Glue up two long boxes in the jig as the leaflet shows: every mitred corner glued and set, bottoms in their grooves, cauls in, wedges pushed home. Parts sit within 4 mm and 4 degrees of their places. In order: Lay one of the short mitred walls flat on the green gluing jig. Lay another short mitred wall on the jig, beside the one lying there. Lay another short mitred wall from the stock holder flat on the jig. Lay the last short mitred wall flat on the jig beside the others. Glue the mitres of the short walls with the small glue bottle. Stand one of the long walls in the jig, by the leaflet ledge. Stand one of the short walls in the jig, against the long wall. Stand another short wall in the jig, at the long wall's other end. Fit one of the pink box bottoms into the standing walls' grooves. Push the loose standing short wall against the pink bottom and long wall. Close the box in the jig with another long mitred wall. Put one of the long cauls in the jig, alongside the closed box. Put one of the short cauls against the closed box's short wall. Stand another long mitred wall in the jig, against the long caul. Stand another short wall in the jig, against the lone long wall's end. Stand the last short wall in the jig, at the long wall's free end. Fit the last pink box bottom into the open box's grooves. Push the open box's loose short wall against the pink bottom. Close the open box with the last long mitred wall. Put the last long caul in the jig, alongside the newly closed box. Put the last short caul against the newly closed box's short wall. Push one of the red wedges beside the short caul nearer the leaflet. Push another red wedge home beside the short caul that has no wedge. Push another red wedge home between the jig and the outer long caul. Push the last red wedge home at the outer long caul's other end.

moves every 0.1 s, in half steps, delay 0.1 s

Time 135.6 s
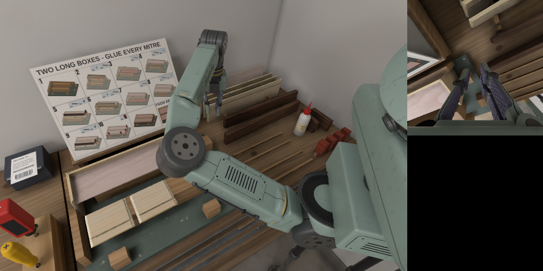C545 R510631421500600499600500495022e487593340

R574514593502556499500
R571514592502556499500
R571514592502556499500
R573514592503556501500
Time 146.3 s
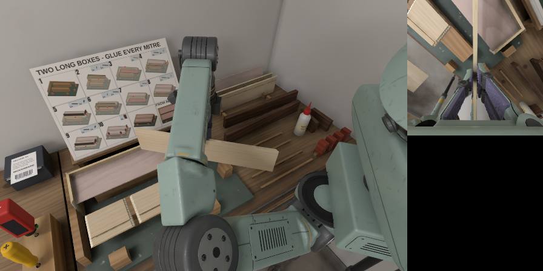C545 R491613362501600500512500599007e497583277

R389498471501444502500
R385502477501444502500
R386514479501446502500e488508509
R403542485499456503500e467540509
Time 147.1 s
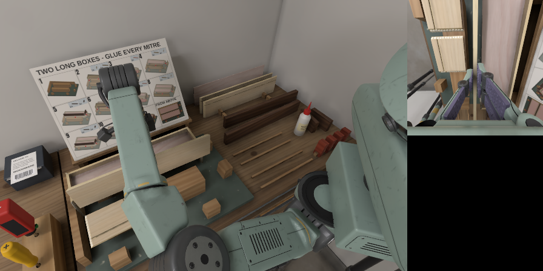C545 R454630353500600500451500587007e491593275

R496532501
hold
R501502502
hold
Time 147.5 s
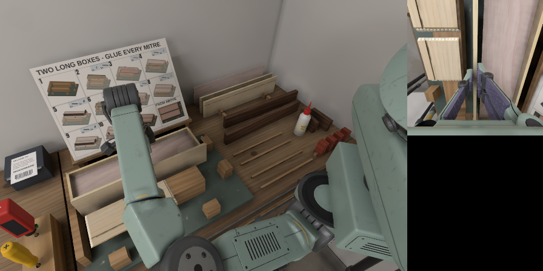C545 R454634354500600500451500587007e491594274

hold
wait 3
R496524501
R493546503500502500500
R493544503
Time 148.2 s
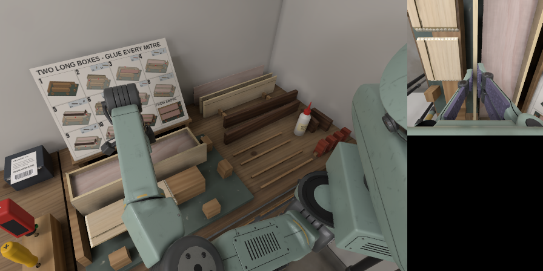C545 R453637354500600500451500587007e490596274

R494522502
R495508498
R489508494
hold
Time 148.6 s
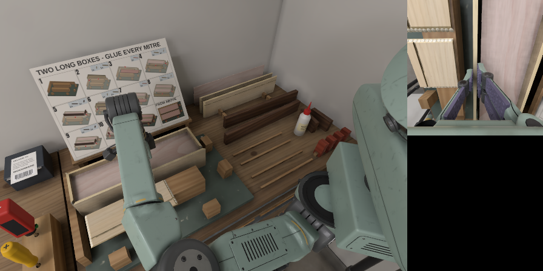C545 R452641354500600500452500588007e490598274

hold
hold
R494508496
R492508497
hold
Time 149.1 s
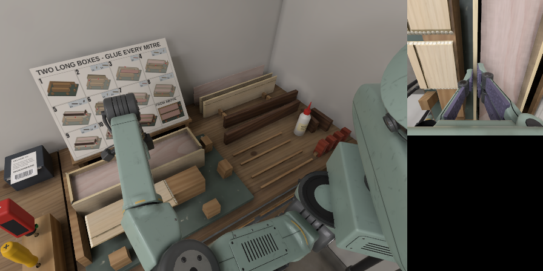C545 R452641354500600500452500588007e490598274

hold
R497504497
R502500499
R502498499
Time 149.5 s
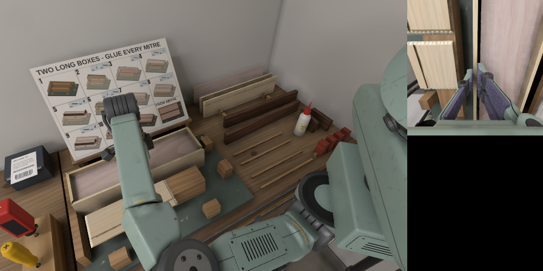C545 R452641354500600500452500588007e490598274

hold
hold
hold
R500500500500500500510
R500500500500500500507
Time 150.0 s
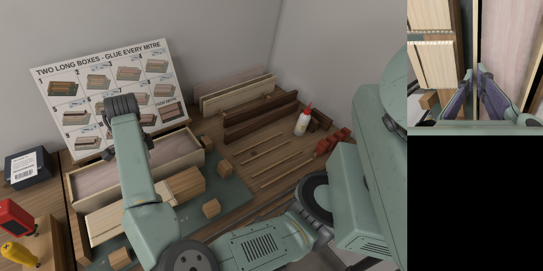C545 R452641354500600500452500587009e490597274

hold
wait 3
R500504500
R500508500500500500486
hold
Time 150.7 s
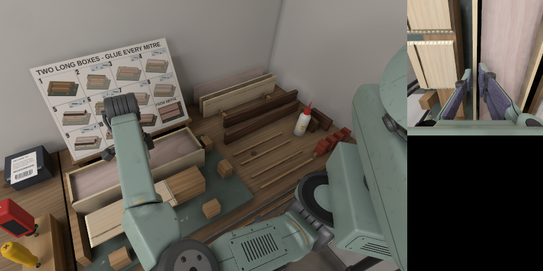C545 R452641354500600500452500587014e490598274

hold
hold
hold
hold
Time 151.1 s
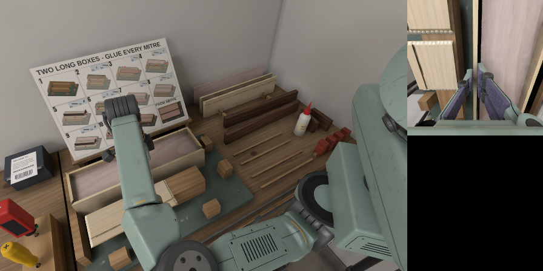C545 R452642354500600500451500587007e490598274

hold
hold
R497500503500498500500
R496500506
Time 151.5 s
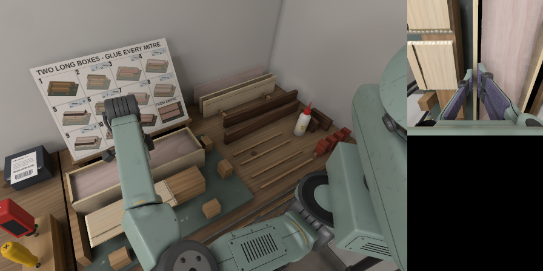C545 R452642354500600500451500587007e489598274

R497500508
R496500506
hold
R497500503
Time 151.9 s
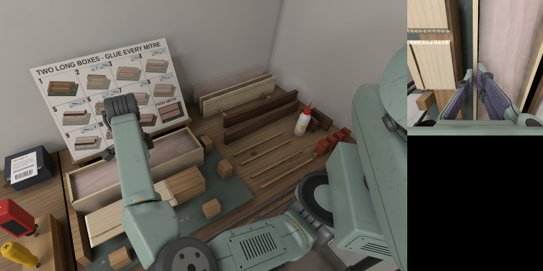C545 R451642355500600500451500587007e489598275

R494500507503500501500
R493500509
R494500507
R497500503
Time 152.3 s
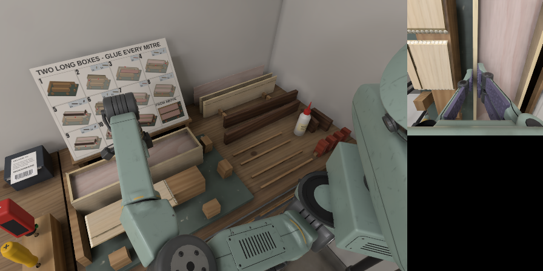C545 R450642356500600500451499587007e488598276

R498500501
R500500500500500500500
R502500499
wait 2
R500500500497500499510
R500500500497500499508
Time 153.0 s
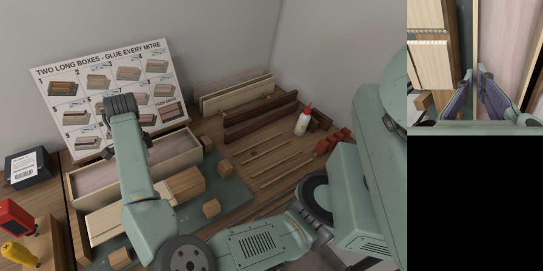C545 R450642356500600500451499587007e488598276

hold
hold
hold
hold
R503464501
